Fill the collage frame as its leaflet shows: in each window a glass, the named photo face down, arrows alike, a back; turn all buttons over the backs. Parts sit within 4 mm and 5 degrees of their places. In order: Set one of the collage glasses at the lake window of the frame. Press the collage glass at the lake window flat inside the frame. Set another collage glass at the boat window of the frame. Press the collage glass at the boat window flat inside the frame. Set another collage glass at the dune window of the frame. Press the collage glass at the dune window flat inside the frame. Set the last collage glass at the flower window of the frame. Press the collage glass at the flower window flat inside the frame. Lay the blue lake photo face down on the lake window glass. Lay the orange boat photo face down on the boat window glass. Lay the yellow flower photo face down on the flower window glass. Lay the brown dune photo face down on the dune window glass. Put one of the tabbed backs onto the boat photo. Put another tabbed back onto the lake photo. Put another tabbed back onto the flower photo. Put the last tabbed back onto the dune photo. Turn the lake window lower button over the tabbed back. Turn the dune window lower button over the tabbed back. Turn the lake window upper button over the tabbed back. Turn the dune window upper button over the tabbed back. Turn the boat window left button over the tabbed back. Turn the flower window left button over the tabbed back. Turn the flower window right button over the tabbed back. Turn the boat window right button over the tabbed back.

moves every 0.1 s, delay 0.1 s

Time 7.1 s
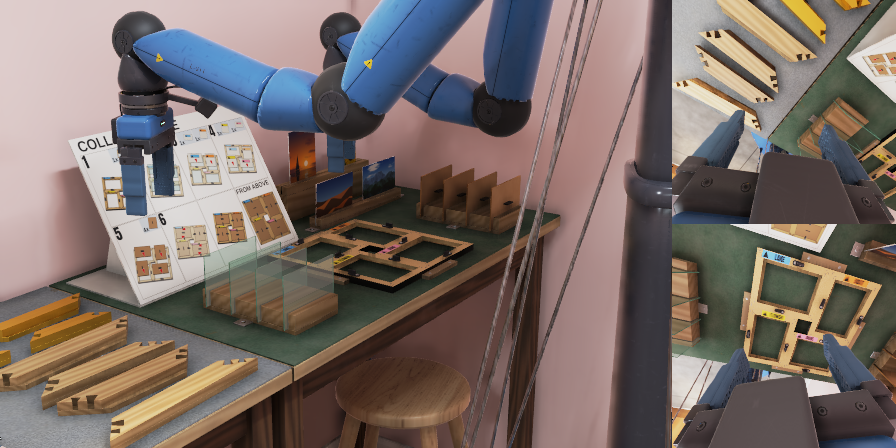C517 R500606680500600500520500598094e564572639 L431597585500600500520500598094e502554551

hold
B500498495
B500494483
B500488467
B500483453
B500479442
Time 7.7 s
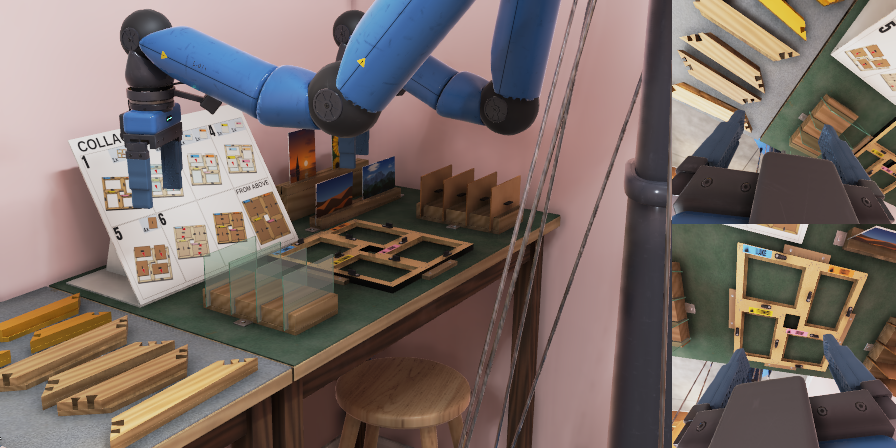C517 R508606688500600501527499596094e568572642 L433597598500600501527499596094e501554558

B500477434
B499476432
R501499499 L501499499 B499477435
B500480442
B500484453
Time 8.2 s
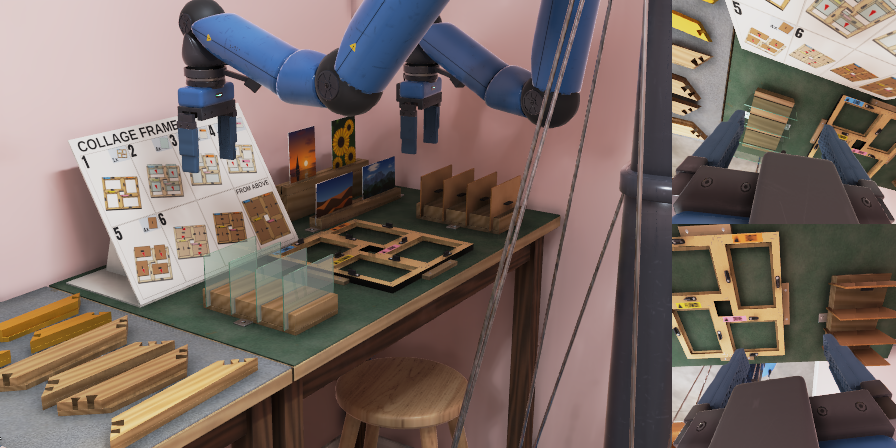C517 R542607716500600500550500587094e588572656 L447597648500600500550500587094e503554590

B500489468
B500494484
B502493494
B505482496
B508467494
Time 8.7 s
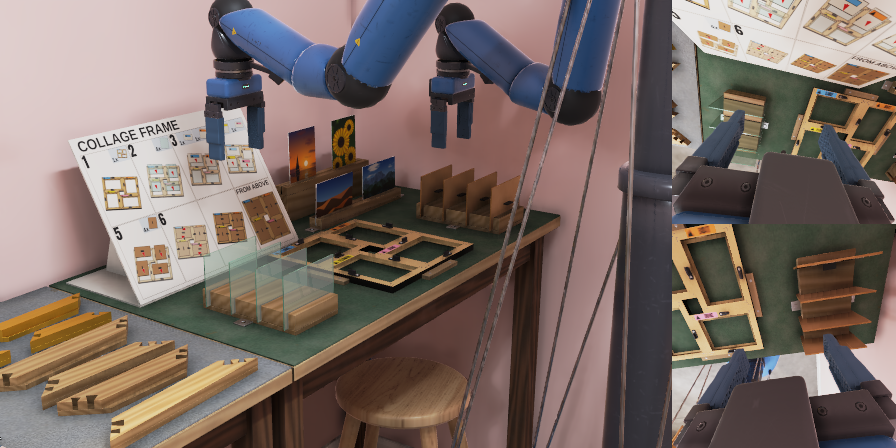C517 R555606724500600500557500582094e598572661 L454597664500600500557500582094e506554604

B510457492
B511455492
B510461493
B506473495
hold
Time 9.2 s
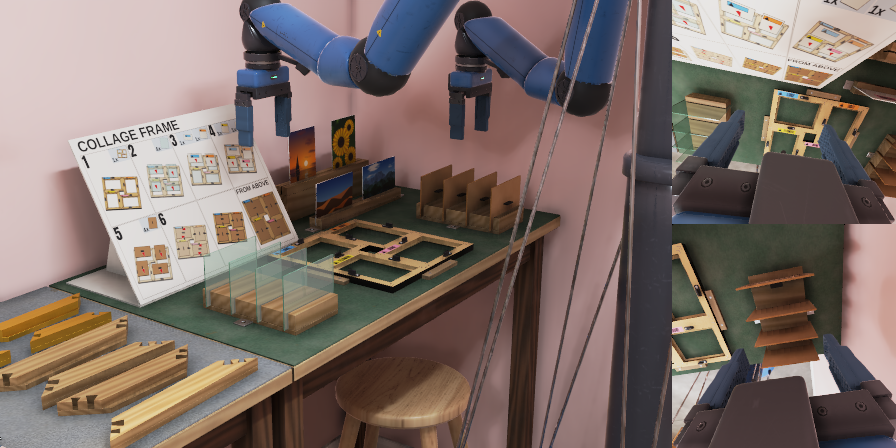C517 R568607748500600499559501581094e607572681 L466597691500600499559501580094e514554627

hold
hold
hold
hold
hold
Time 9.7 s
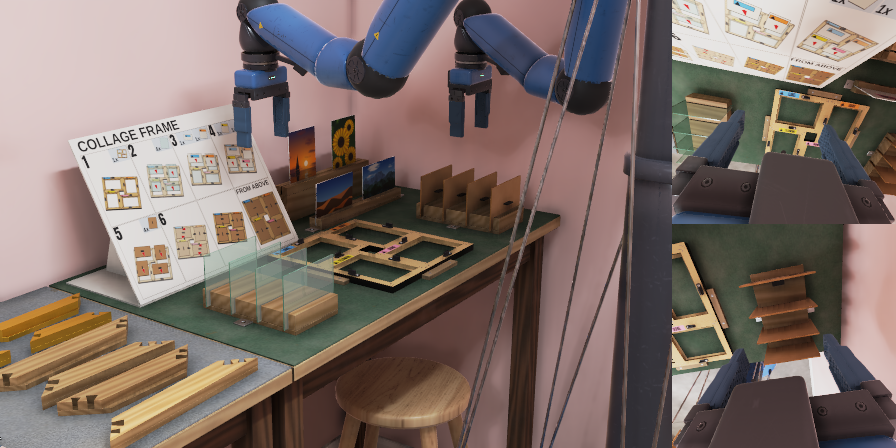C517 R566605745500600501559499581094e608572682 L464597687500600501559499581094e515554629

hold
hold
hold
hold
R492498505500492500495 L499503492500494500497 B500500500
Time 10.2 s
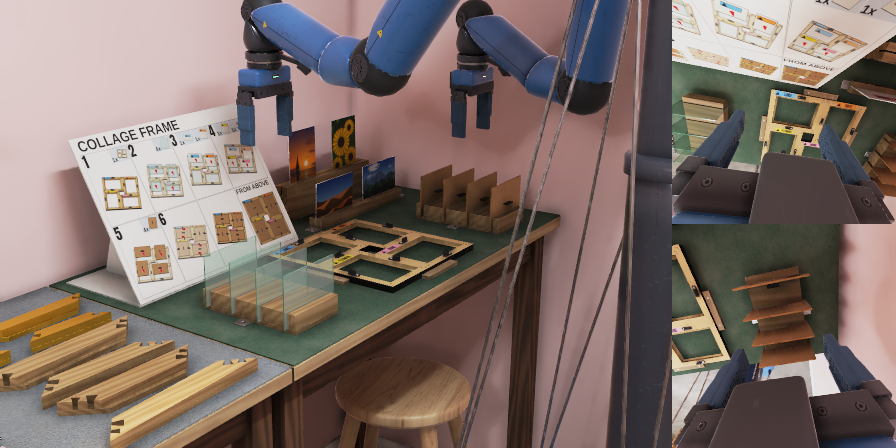C517 R567606747500600500559500581094e609572683 L465597690500600500559500580094e515554630

R484498515500482500484 L499508486500487500488
R472496526500470500500 L496515476500477500500
R461494533500459500472 L493520464500467500477
R454491536500453500500 L492524454500461500500
R452489535500451500489 L491526449500458500483
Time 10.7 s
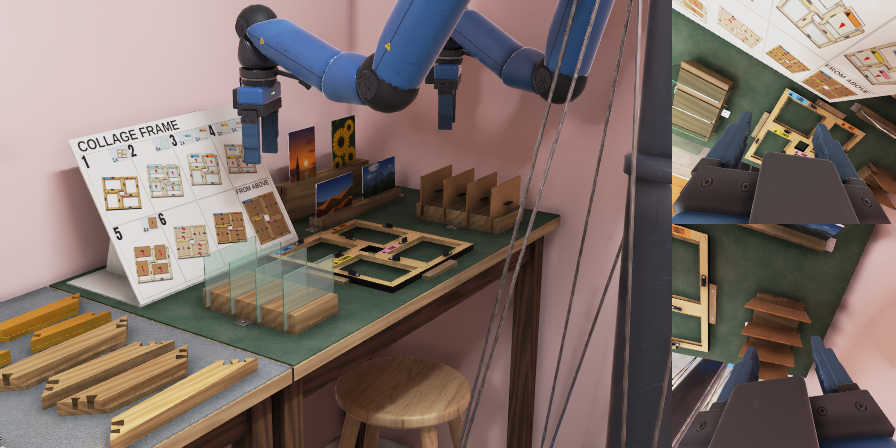C517 R553604759500600500511500599066e600569694 L463604677500600500522500598071e517559622

R453489535501451501500 L491526449500458500500
R455491535501453501492 L492525451500458500491
R462493531500459501500 L494524454500460500500
R470494526500467501500 L494522458500463500495
R479496518501477501500 L495518465499469500500
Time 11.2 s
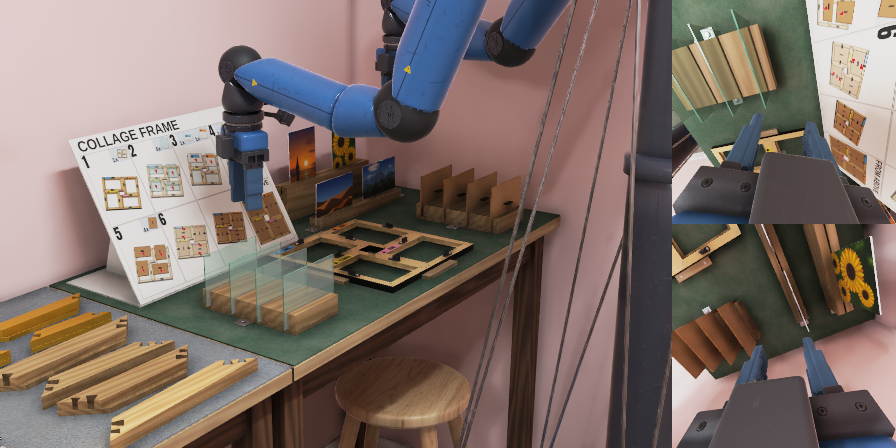C517 R530600777500600499432501573047e581555715 L459618650500600501446500584046e524567606

R487497510501486501500 L496514471499476500500
R494498504501494500500 L497509480500483501500
R499499501501498500497 L498506487500489501500
L499503494
L500500499500499500497
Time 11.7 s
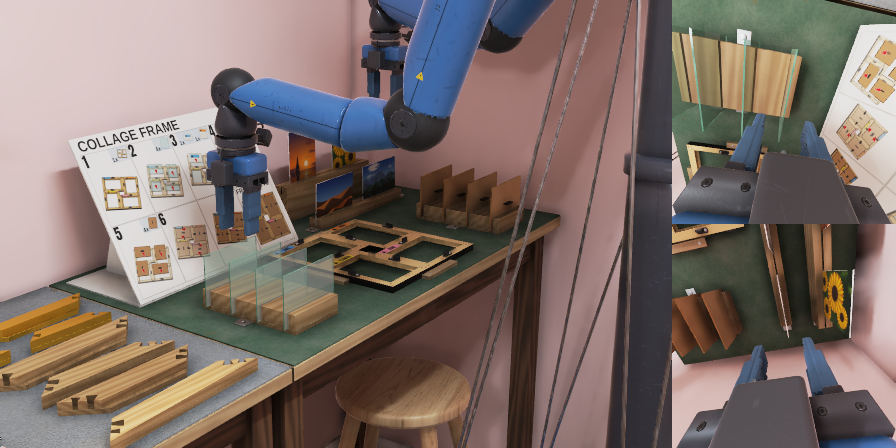C517 R525599781500600500419500559047e576549720 L457624638500600500420499560046e527569599

hold
hold
L500500500
hold
hold
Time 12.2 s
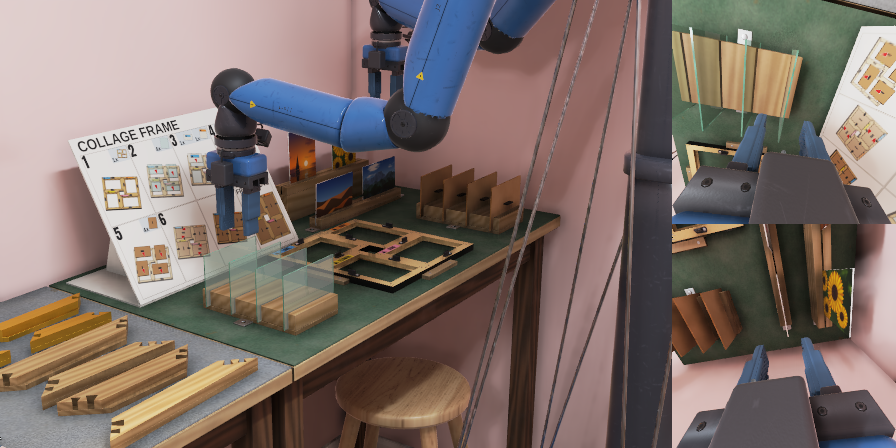C517 R525599781500600500420500559044e576550720 L457624638500600500420499560043e527569599

hold
L501507501
L502515502500500500494
L503523502
L502527501500500500493
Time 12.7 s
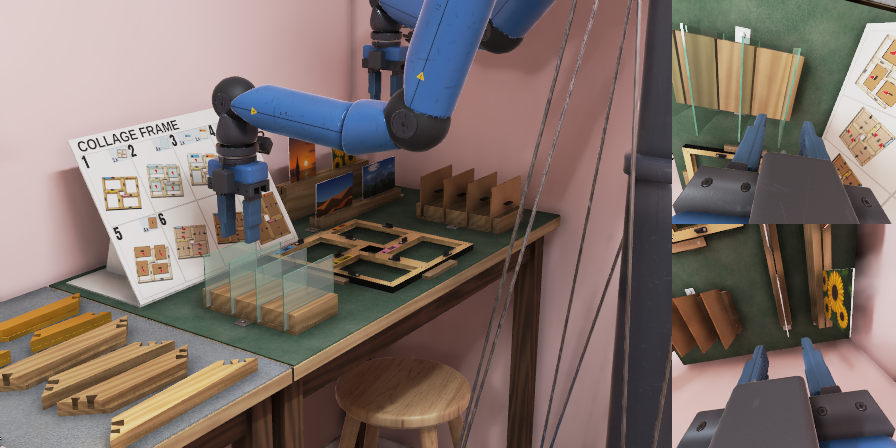C517 R525599781500600500420500559044e576550720 L457629638500600500420500560043e527569599

L501523500
L500515500500500500464
L500508500
L500503500
hold
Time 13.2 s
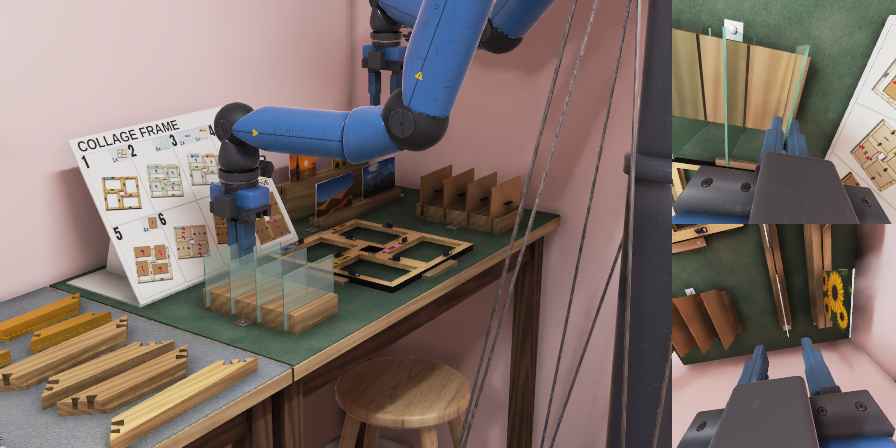C517 R525599781500600500420500559044e576550720 L457638638500600500420500560006e527569600

hold
L500492500
L500483500
L501473502
L504468505500501501500
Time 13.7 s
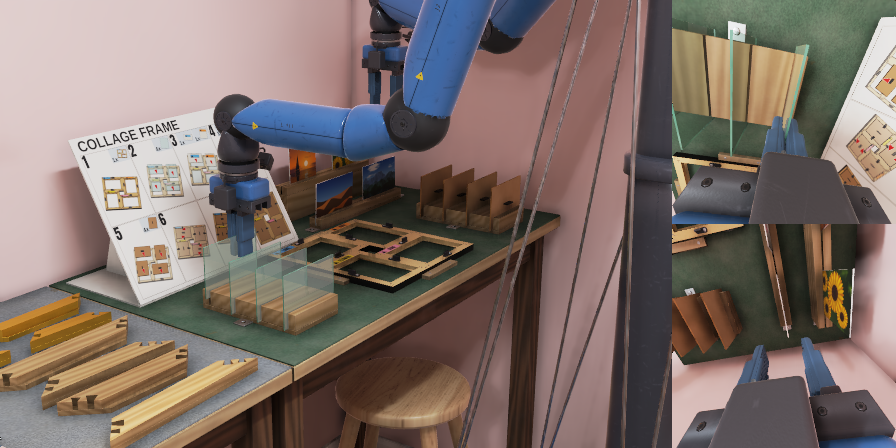C517 R525599781500600500420500559044e576550720 L457633639500600500420500560006e527569600

L511473517502503502500
L519481529503504504500
L526491539504505506500
L529498546506505506500
L531503549507506506500
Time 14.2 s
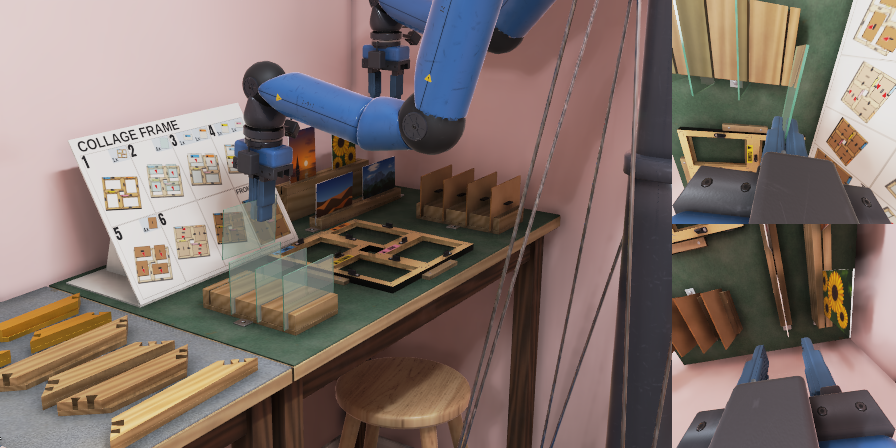C517 R525599781500600500420500559044e576550720 L467623653492600505424491565006e533570600

L531505549507506507500
L531506548507506507500
L531506548507506506500
L529506545507506505500
L525507540506505505500
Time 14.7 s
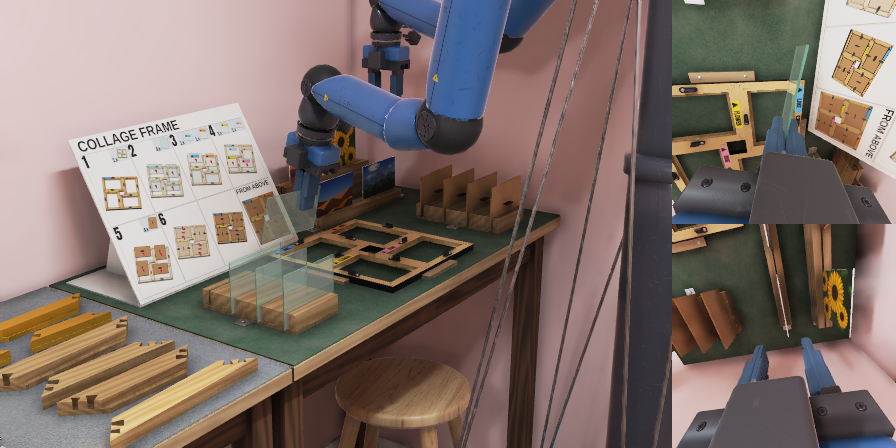C517 R525599781500600500420500559044e576550720 L484625680482597519434474570006e539571602

L520510531505504504500
L514512522504503503500
L507512512
L502510504
L500506500
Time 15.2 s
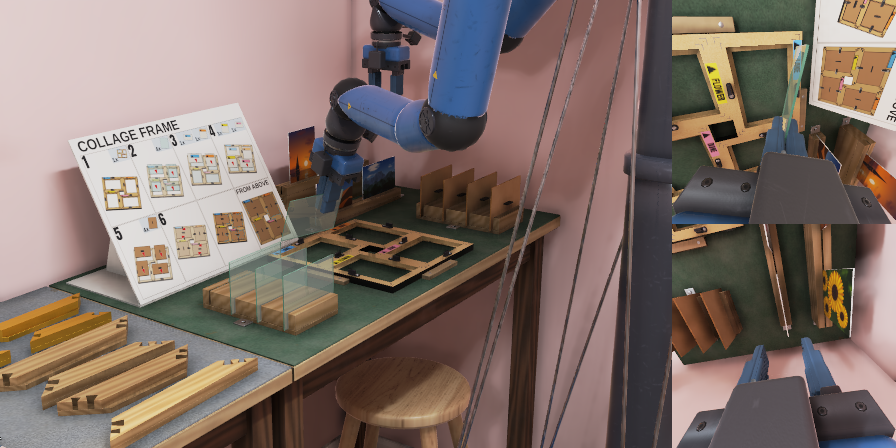C517 R525599781500600500420500559044e576550720 L492631692478594526440466572006e541570606

hold
hold
hold
L500506500
L500513500
L500514500500499500500
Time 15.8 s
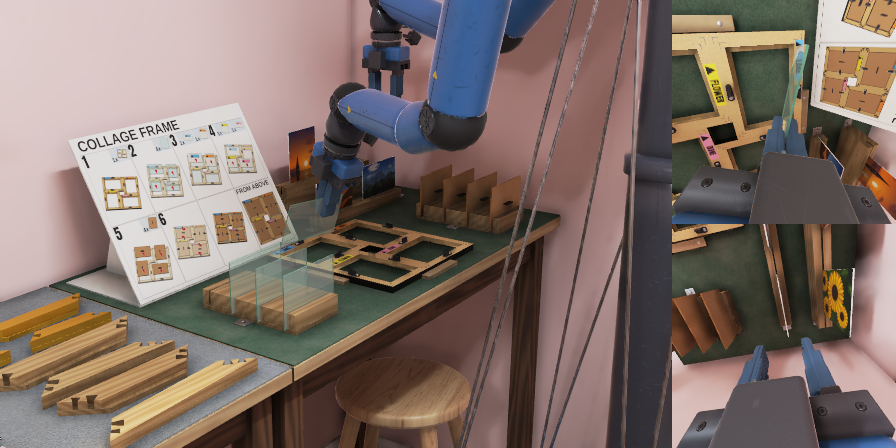C517 R525599781500600500420500559044e576550720 L492634692478594526440466572006e541570606

L500512500
L498508502500495500500
L495503506500490500500
L493500508500488500500
L492500508500487500500
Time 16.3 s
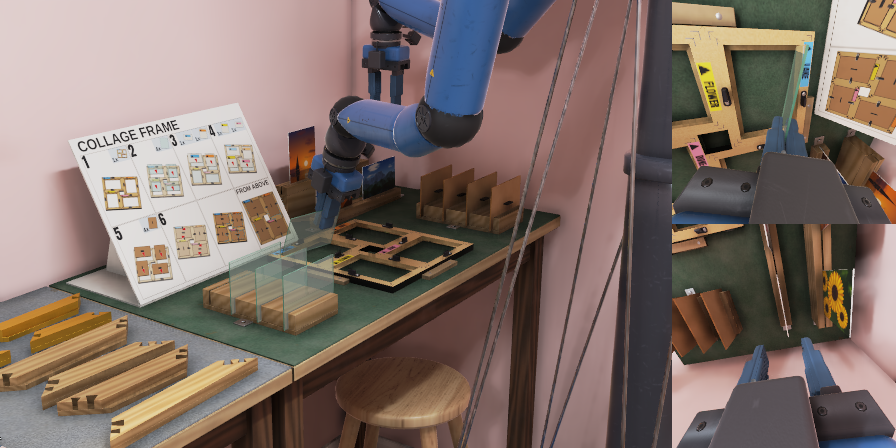C517 R525599781500600500420500559044e576550720 L490639694476594524434466567006e540569609

L493500507500490500500
L495501505500494500538
hold
hold
hold
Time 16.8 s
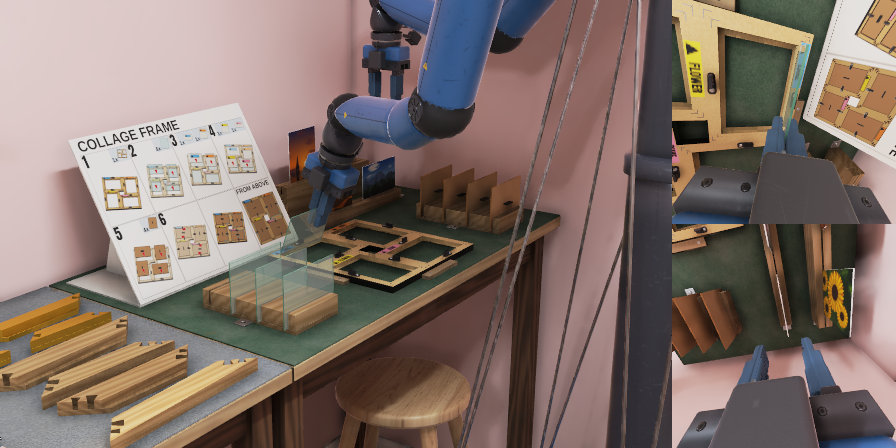C517 R525599781500600500420500559044e576550720 L487639697473594520424466556006e537568614

hold
hold
hold
L500499500
L501499499
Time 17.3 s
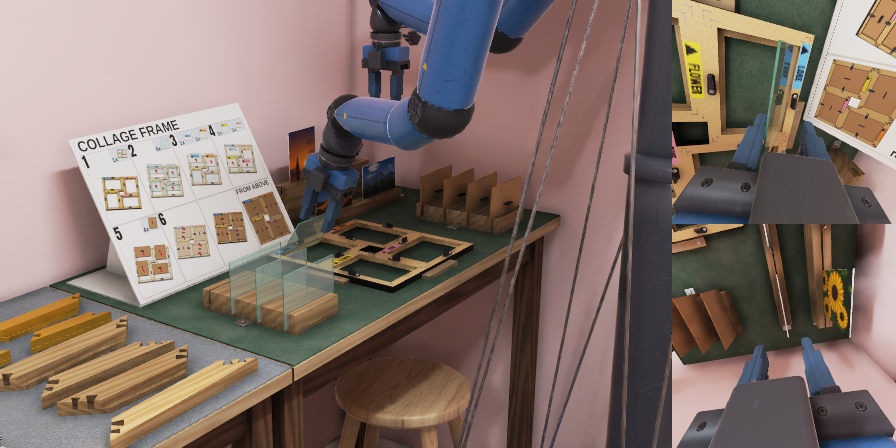C517 R525599781500600500420500559044e576550720 L487639697473594520424466556044e537568614

L505501496
L511504492
L515508489
L517512487
L515513489
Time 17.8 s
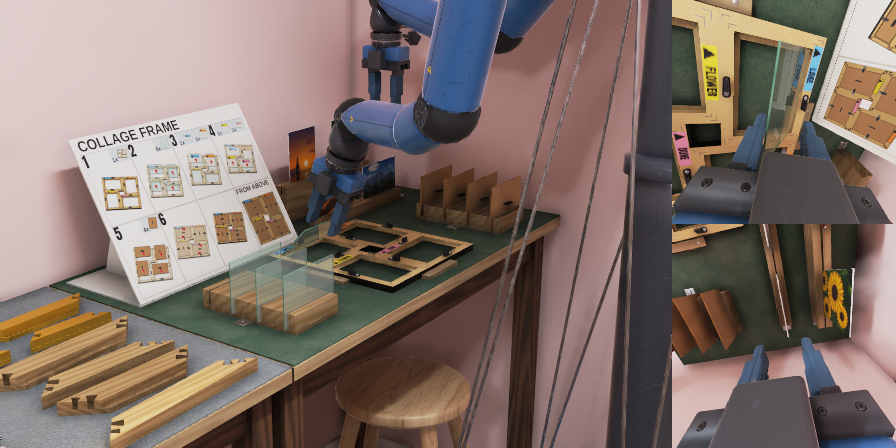C517 R525599781500600500420500559044e576550720 L491641694473594520424466556044e540569611

L511512492
L508508495
L506504496
L505500497
L504499496
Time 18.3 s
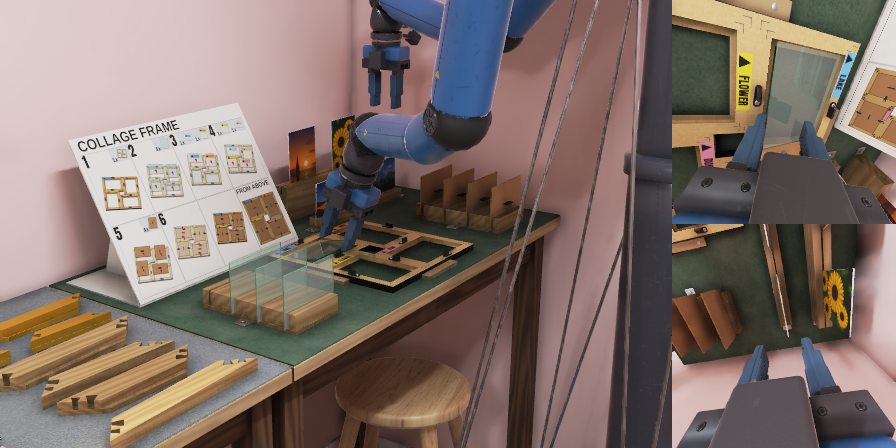C517 R525599781500600500420500559044e576550720 L497647689473594520424466556044e543571606

L503500497
hold
hold
hold
L500491500
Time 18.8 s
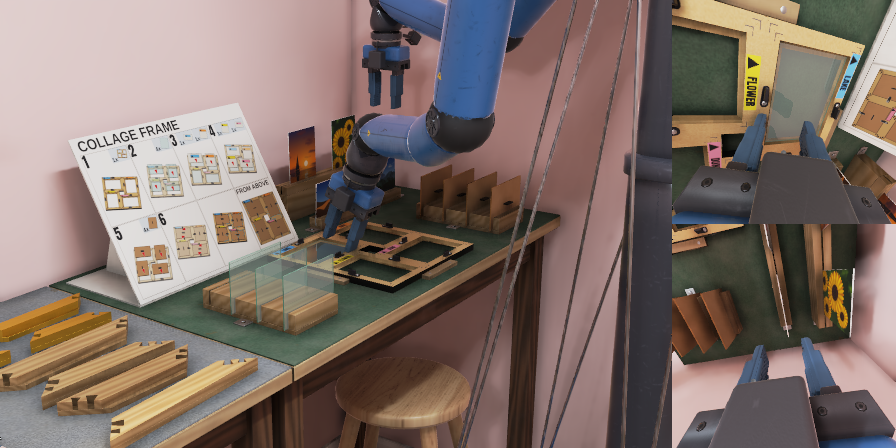C517 R525599781500600500420500559044e576550720 L498646688473594520424466556044e543571605

L499482498
L494476489499500499500
L488473478498500497500
L482477464496500495500
L476482454495500493500
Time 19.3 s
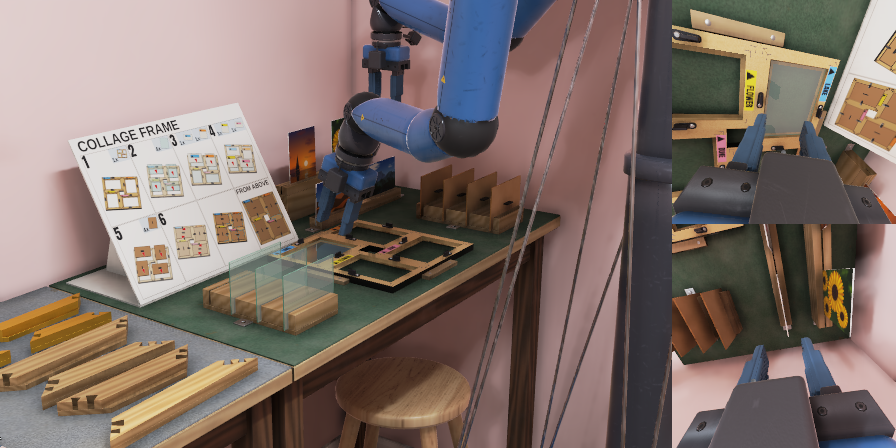C517 R525599781500600500420500559044e576550720 L495635682476595518424469557044e544572601

L473487449494500493500
L472489448494500493500
L473490448494500493500
L473490448494500493500
L474491450494500493500
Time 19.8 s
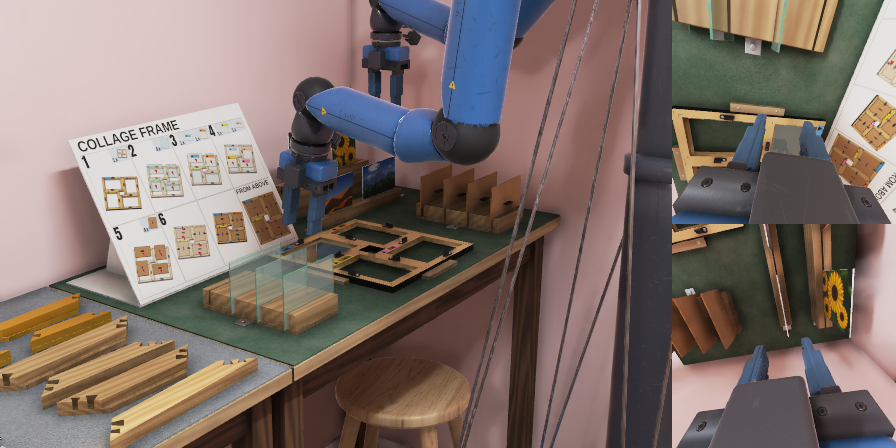C517 R525599781500600500420500559044e576550720 L480628654489599509421486559044e544573593

L476492453494500494500
L480493461495500495500
L483494469496500496500
L488496478497499497500
L493497486498499498500
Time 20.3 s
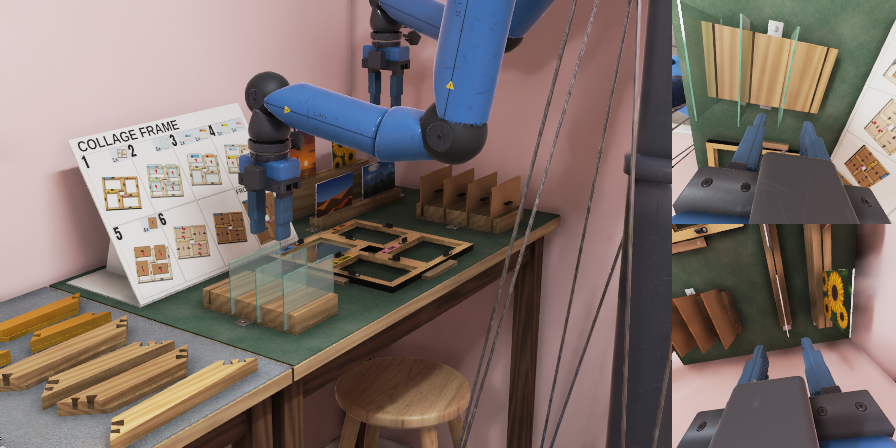C517 R525599781500600500420500559044e576550720 L469625633499600501420498560044e540572593

L497498493
hold
hold
hold
L500507500500501500497
L501516500
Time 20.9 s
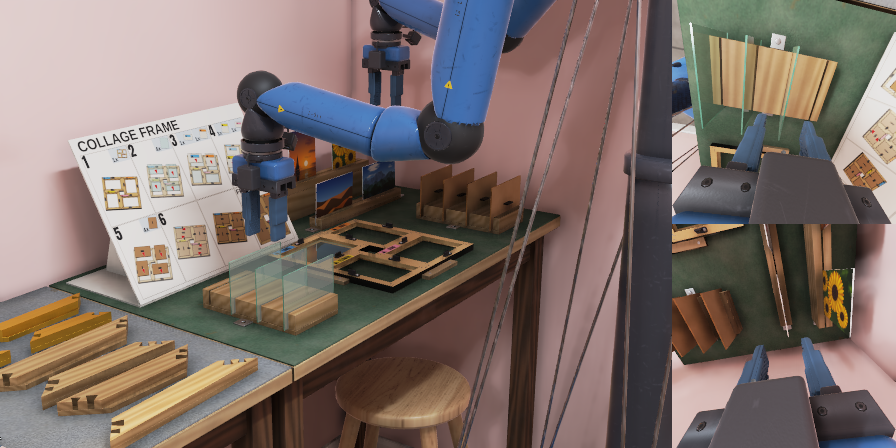C517 R525599781500600500420500559044e576550720 L468624630500600500420500559044e538572593

L501524500
L500528499
L500523499500500501495
L500515500500500501460
L500508500
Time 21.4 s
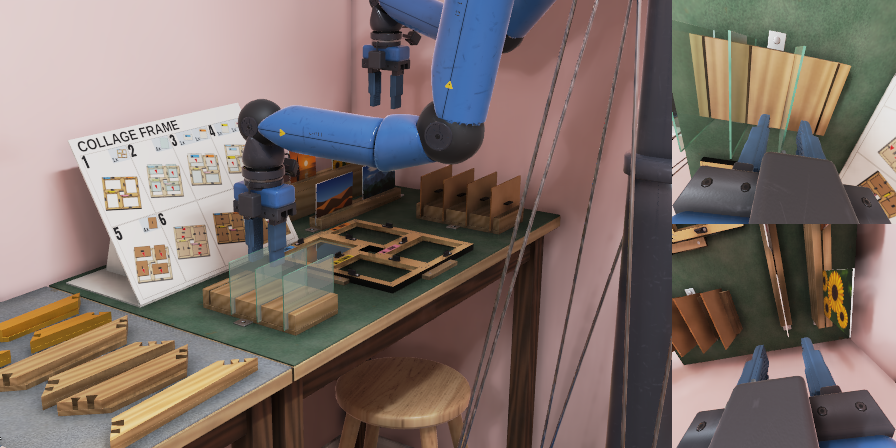C517 R525599781500600500420500559044e576550720 L468635630500600500420500560036e539572593

L500503500
hold
hold
L500492500
L501482500
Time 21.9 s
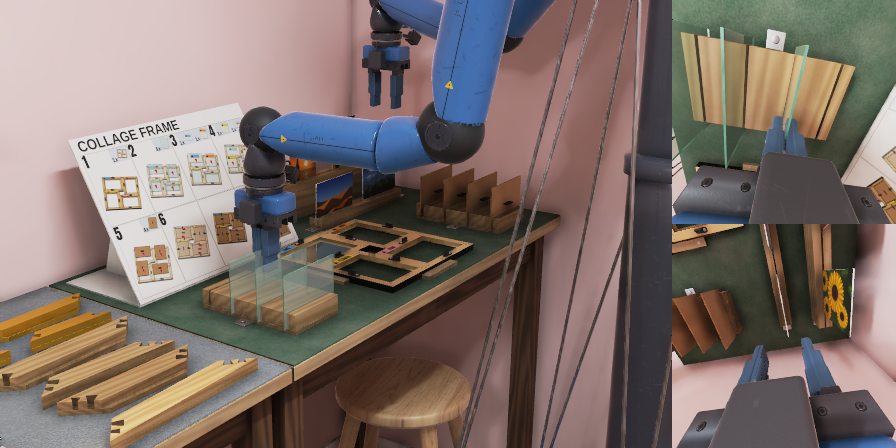C517 R525599781500600500420500559044e576550720 L468638630500600500420500560006e539572593

L502471503500501500500
L505467507501503500500
L513472520502510501500
L521481533502516503500
L527491543503520504500
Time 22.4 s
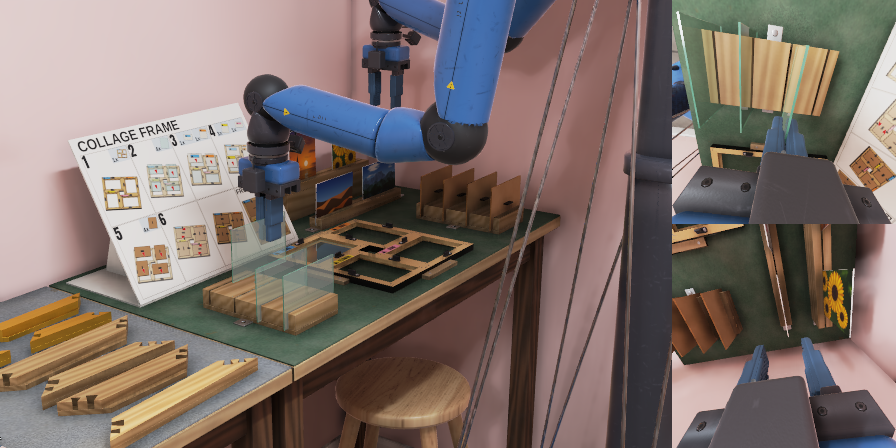C517 R525599781500600500420500559044e576550720 L471624635499600502425498566006e540572593

L531498549505523503500
L533502551506525503500
L533504552506525503500
L534504552507524502500
L534503552507524501500
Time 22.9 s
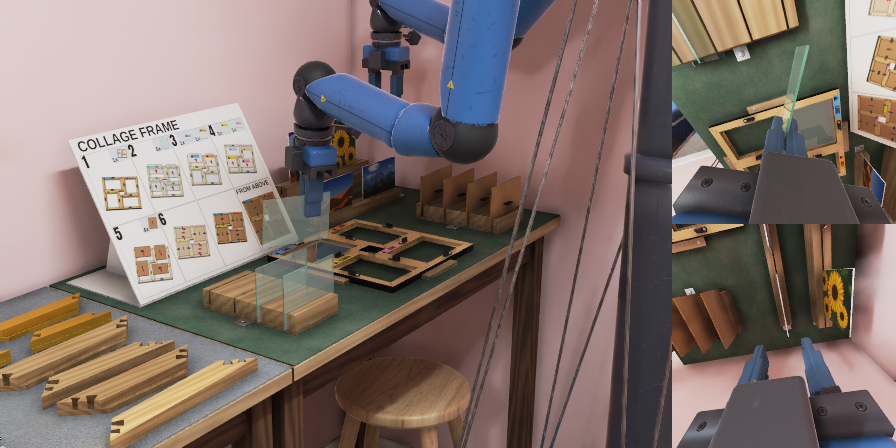C517 R525599781500600500420500559044e576550720 L486623658494599510455489589006e544572595

L534503552507525501500
L534503553507525501500
L535503553507525500500
L535504551507524499500
L533505548507523499500
